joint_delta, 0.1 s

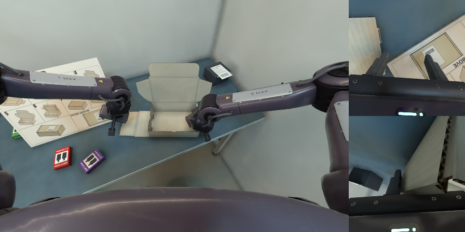R joints 89 30 -121 108 -49 -54 134, 525 -114 839, 69 -6 -72, -29 89 -35, 22. L joints 97 36 -126 101 -77 -27 153, 490 303 841, 27 47 -84, 1 87 49, 72. Torso joints 720. Base. Head 0 56. Camera 120 -1 1419, 56 0 -83, 0 -100 0

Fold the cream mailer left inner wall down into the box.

R486479480477528480487495 L490492500487507498496500 T499 B500500500
